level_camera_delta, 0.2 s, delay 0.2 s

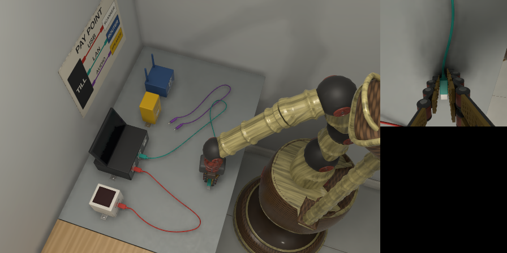R 67 1386 498, -2 100 0, 99 2 -12, 14. Camera 1408, -1 88 47, 100 1 0

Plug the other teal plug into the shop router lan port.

R494434533495517536494
